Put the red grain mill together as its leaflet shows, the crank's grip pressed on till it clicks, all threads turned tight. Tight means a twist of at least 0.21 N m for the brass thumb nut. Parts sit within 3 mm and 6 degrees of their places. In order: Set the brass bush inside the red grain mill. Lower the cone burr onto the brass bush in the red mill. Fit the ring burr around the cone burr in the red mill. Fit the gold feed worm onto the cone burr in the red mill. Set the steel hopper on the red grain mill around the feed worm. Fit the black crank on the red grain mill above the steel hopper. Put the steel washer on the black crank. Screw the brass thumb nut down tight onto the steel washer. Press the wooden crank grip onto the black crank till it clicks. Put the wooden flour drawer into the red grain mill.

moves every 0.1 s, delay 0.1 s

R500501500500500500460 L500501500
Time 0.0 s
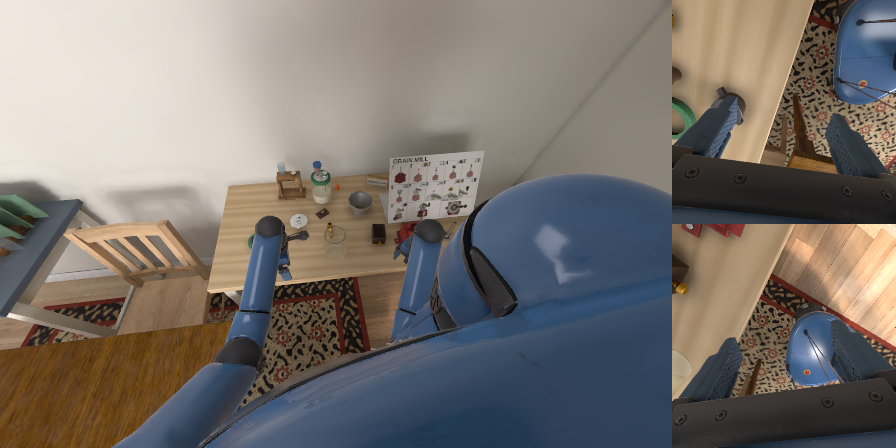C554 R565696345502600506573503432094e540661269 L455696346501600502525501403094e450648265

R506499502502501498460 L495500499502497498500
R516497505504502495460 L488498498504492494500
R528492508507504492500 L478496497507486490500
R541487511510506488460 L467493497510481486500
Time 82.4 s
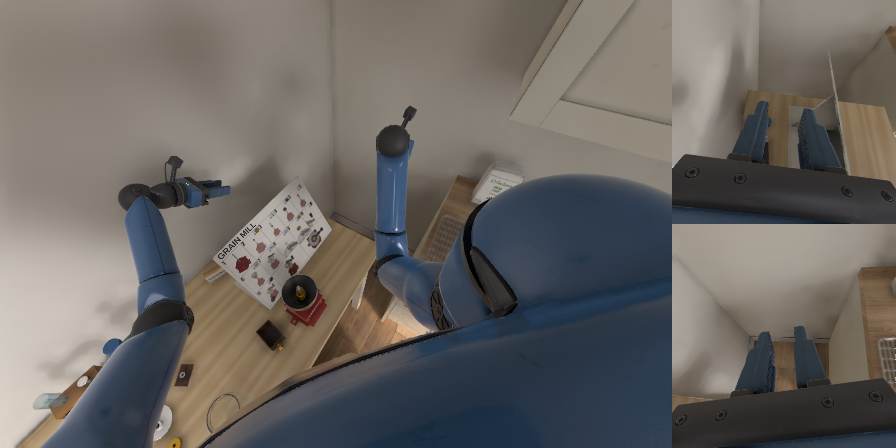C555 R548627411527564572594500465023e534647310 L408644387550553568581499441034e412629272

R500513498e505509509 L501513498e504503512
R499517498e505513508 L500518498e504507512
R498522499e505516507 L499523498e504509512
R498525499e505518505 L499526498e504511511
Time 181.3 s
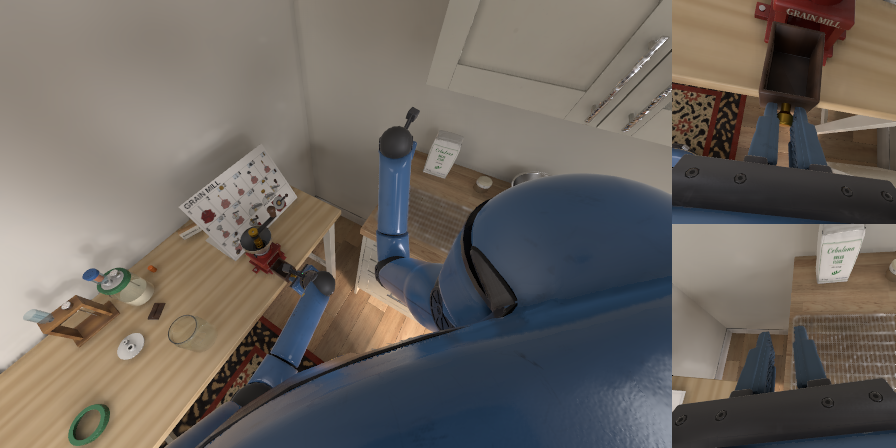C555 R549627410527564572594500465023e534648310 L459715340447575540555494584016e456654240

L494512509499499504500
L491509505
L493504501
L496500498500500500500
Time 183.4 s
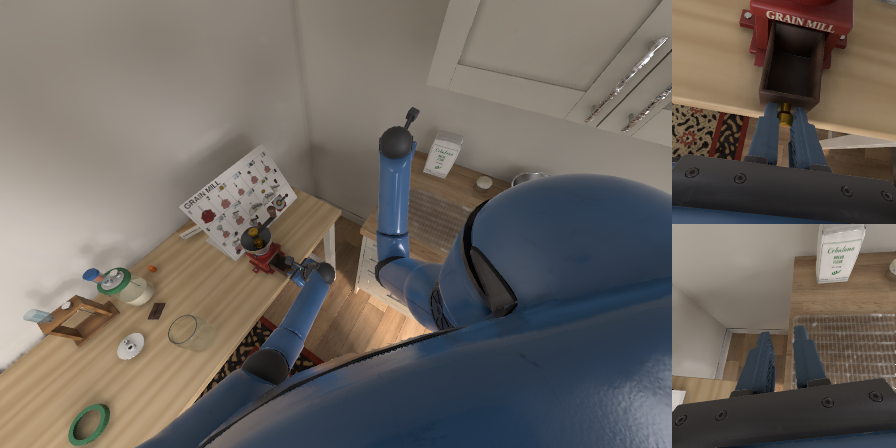C555 R550627410527564572594500465023e534648310 L453721348441572536552500585016e459648253

hold
hold
hold
hold
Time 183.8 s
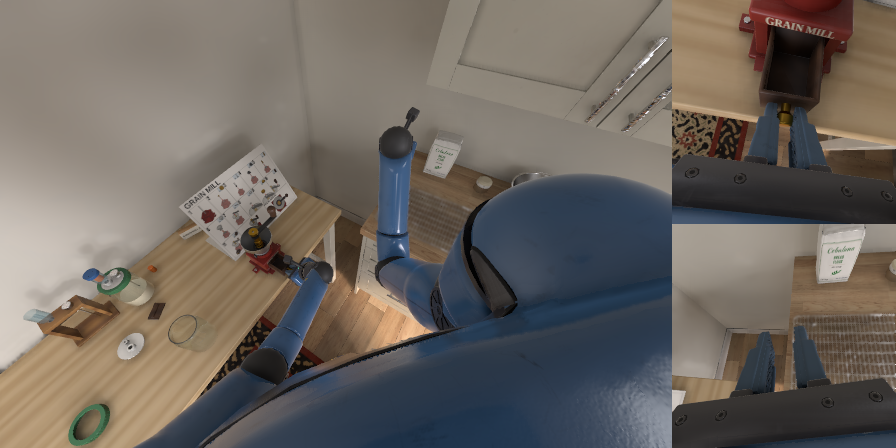C555 R550627410527564572594500465023e534648310 L452721348441572536552500585016e459648254

L491499502
L483499507
L479499510
L477498511
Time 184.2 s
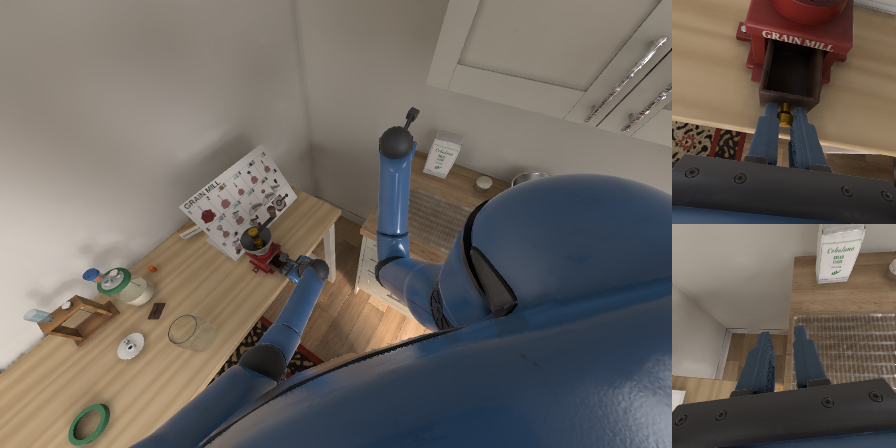C555 R549627410527564572594500465023e534648310 L448721351441572536552500585016e458647255

L477498509
L479498508
L484498505
L489497502
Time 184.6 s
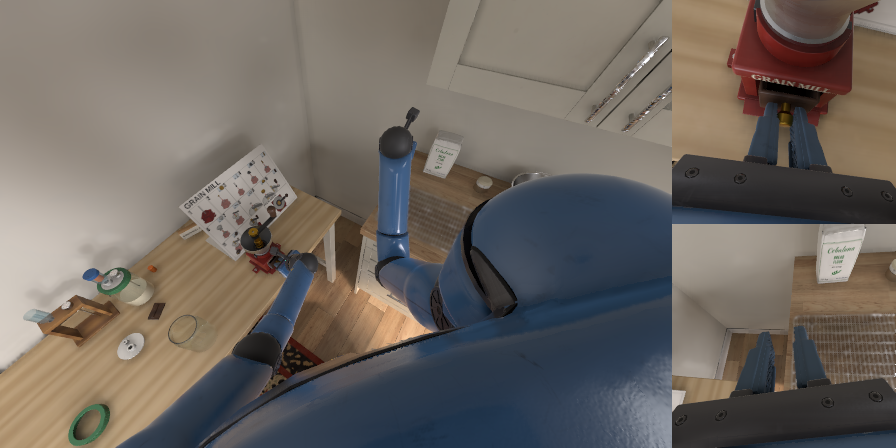C555 R550627410527564572594500465023e534648310 L439721357441572536552500585017e455644261

L492497500
L492497499
hold
hold
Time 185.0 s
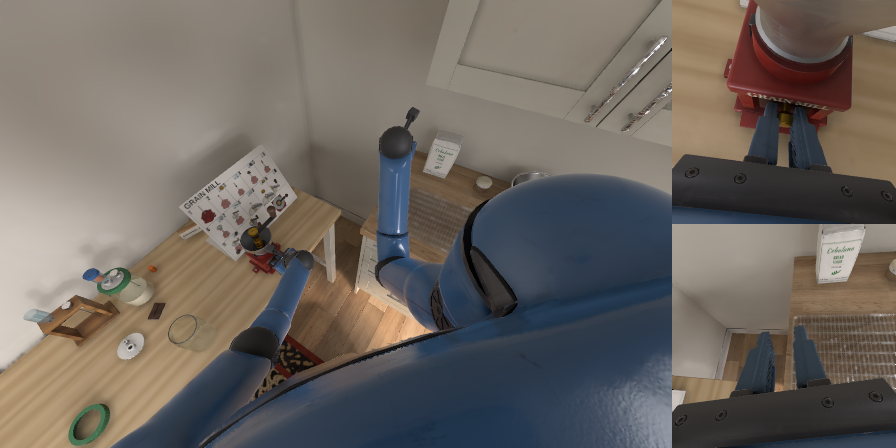C555 R549627411527564572594500465023e534648310 L436721359441572536553500585016e454643264

hold
hold
L498497496
L498497496501500500516
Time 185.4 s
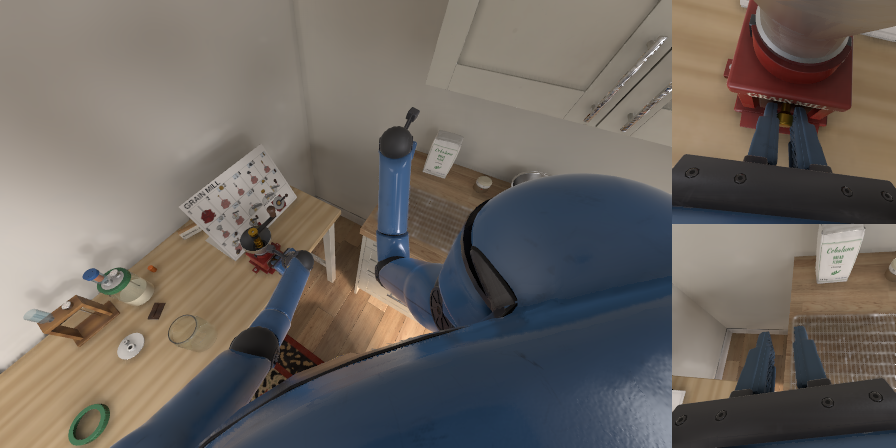C555 R549627411527564572594500465023e534648310 L436721359441572536553500585016e454643263

hold
L498497496
hold
hold
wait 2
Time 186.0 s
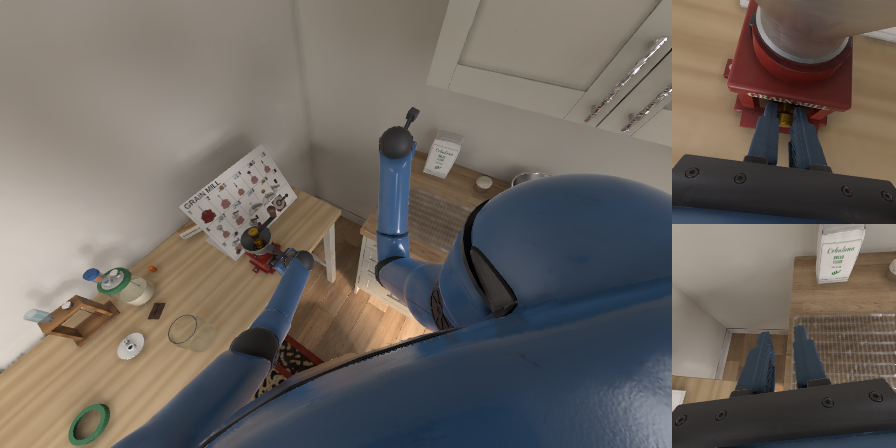C555 R549627410527564572594500465023e534648310 L437721359441572536553500585016e454643263

hold
hold
hold
L500496494
L504491492
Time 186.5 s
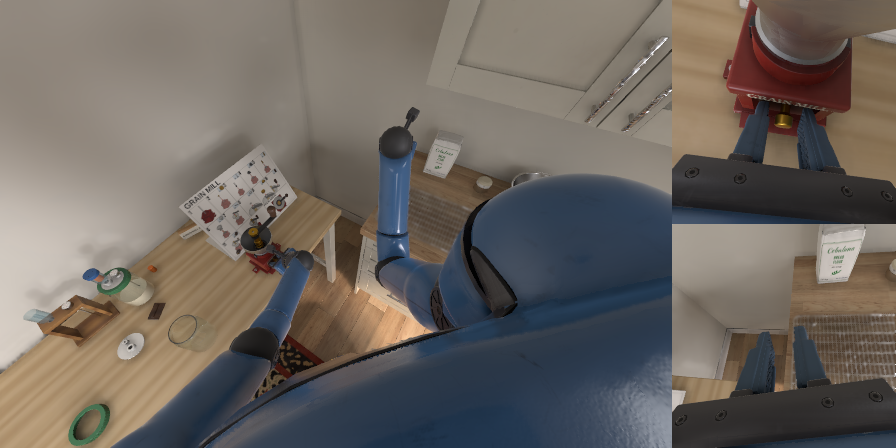C555 R550627410527564572594500465023e534648310 L436721359441572537553500585032e454643263

L510486490
L515481487
L517476485500501500500
L514472484
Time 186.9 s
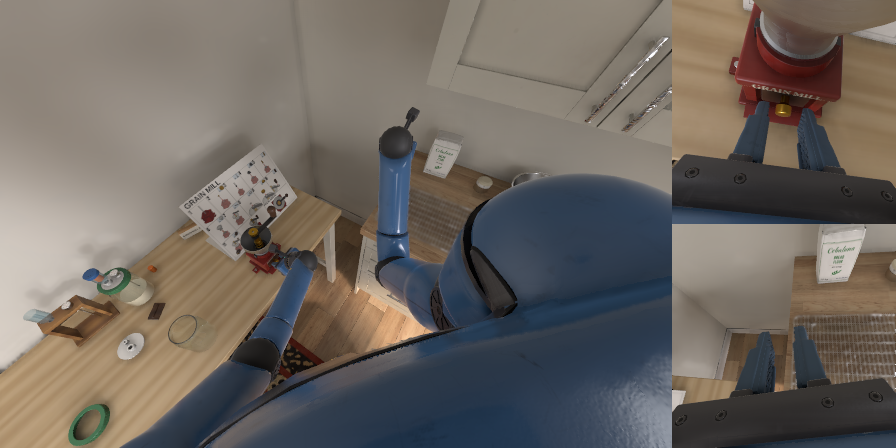C555 R550627410527564572594500465023e534648310 L441716356441572537553500585032e455647257

L510470484500500500538
L503468484
L497468484
L495473487
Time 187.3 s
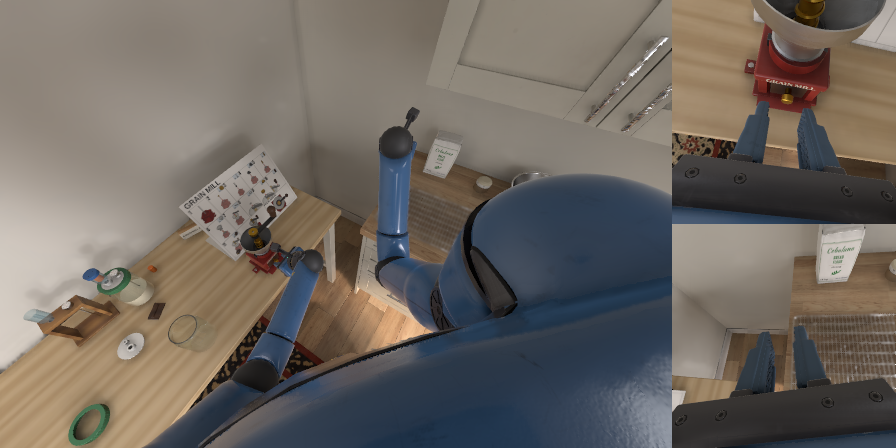C555 R549627410527564572594500465023e534648310 L446703350442572537553499585032e454652248

L496481490
L498491494
hold
hold
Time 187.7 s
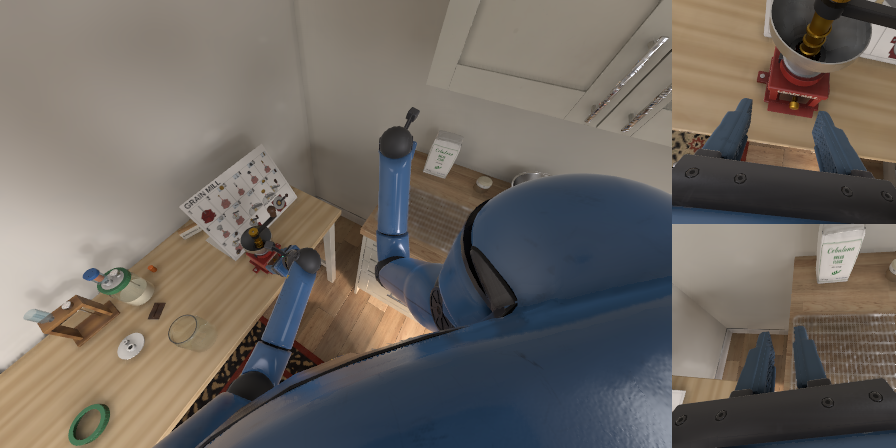C555 R550627411527564572594500465023e534648310 L445694346442572537553500585071e453654243

hold
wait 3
L499500498
L498500498
hold
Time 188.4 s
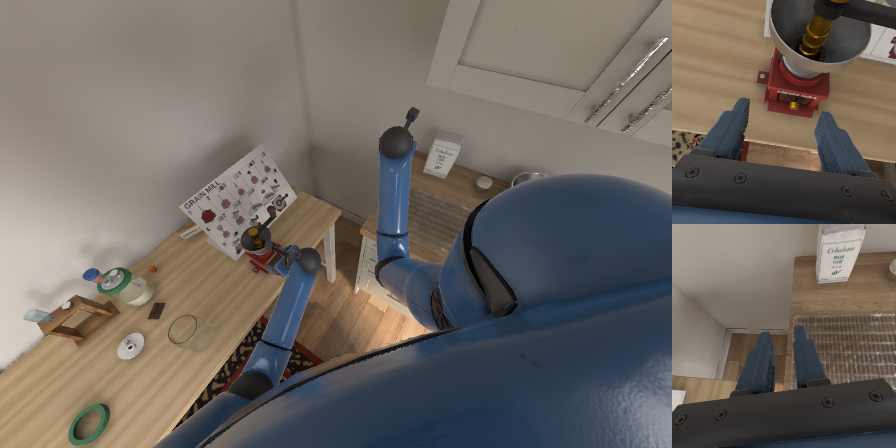C555 R550627410527564572594500465023e534648310 L445694346441572537553500585070e453654244

hold
hold
hold
hold
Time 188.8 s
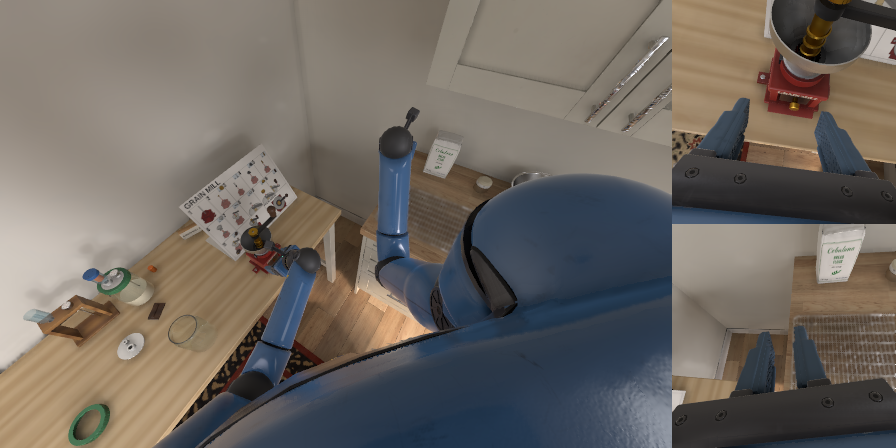C555 R550627410527564572594500465023e534648310 L444694346441572537553500585070e453654243

hold
hold
hold
hold
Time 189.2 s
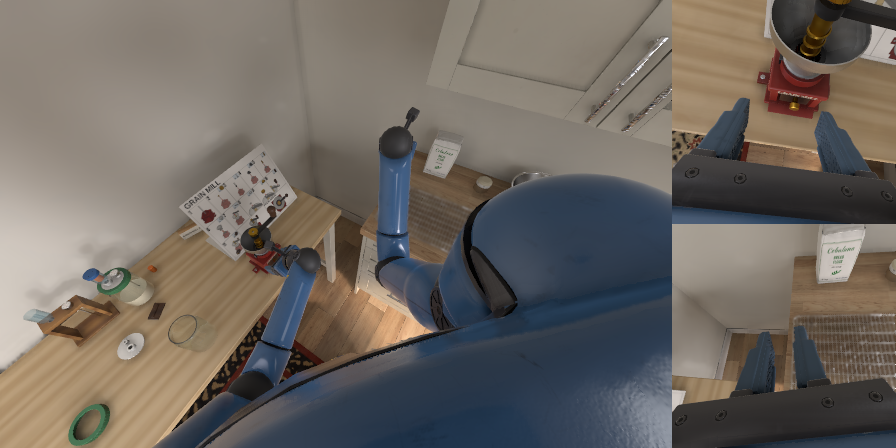C555 R550627410527564572594500465023e534648310 L444694346441572537553500585070e453654243

done
